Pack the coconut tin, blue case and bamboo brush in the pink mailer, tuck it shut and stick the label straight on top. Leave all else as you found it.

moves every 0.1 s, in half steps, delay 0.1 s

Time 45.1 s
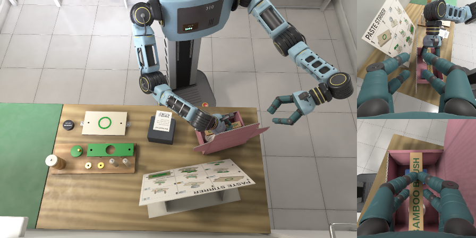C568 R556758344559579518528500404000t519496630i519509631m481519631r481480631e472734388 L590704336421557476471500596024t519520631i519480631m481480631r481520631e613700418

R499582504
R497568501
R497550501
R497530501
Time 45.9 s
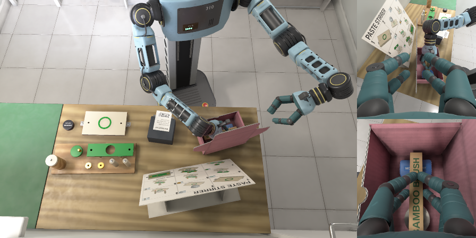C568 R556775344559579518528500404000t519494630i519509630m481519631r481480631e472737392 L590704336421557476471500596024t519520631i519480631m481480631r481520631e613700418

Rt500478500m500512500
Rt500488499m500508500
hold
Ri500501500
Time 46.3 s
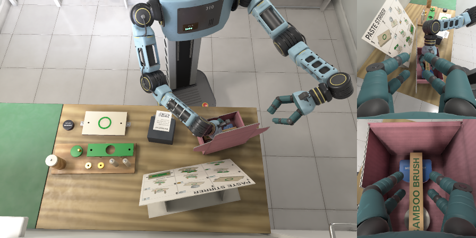C568 R556775344559579518528500404046t519469632i519531631m481530631r481470631e472737392 L590704336421557476471500596024t519520631i519480631m481480631r481520631e613700418

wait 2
R497480501t500501500
R495462503t500506500i500494500m500494500r500506500
R479434499t500512500i500488500m500489500r500511500
R456418498501498498500t500502500i500497500m500498500r500503500
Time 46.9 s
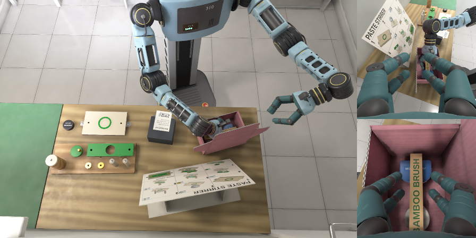C568 R556773344559579517528500404047t519469631i519531631m481531631r481470631e472737392 L590704336421557476471500596024t519520631i519480631m481480631r481520631e613700418

R425412492t500506499i500490498m500490498r500510498
R397418487t500502499i500497499m500497499r500503499
R377428483501498498500t500509498i500489497m500489497r500511497
R366434477t500503501i500498501m500499501r500501501
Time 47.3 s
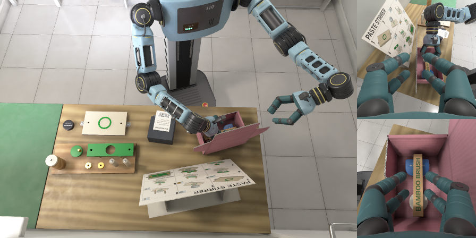C568 R547761343559578518528500404029t519477631i519522630m481521630r481479630e465736390 L590704336421557476471500596024t519520631i519480631m481480631r481520631e613700418

R364440472501500498500t500503499i500495499m500495499r500505499
R362444465t500498501i500502501m500503501r500498501
R365452456t500499501i500502501m500502501r500497501
R367458444t500499501
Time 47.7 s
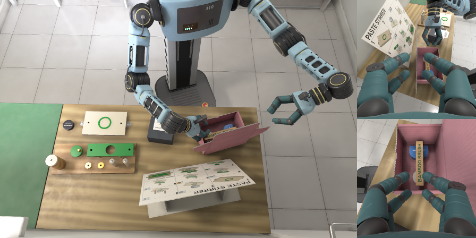C568 R527751339560578517528500404021t519481630i519518630m481518630r481483630e453735389 L590704336421557476471500596024t519520631i519480631m481480631r481520631e613700418

R380464425500502500500r500498501
R400468406
R440462396501502498500
R478454394502500494500
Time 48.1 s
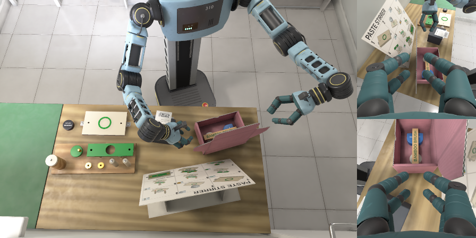C568 R508745328561577517528500404024t519480631i519520631m481520631r481480631e447728386 L590704336421557476471500596024t519520631i519480631m481480631r481520631e613700418

R507450414503498492500
R519454441
R518468470499498496500
R511482487
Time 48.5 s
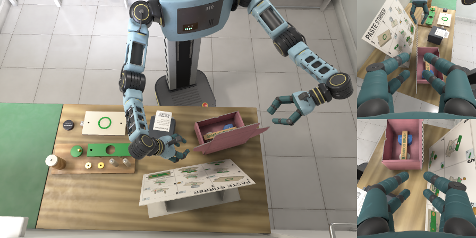C568 R506739313563575520529501404024t519480631i519520631m481520631r481480631e455714376 L590704336421557476471500596024t519520631i519480631m481480631r481520631e614700418

hold
R502496501
hold
hold
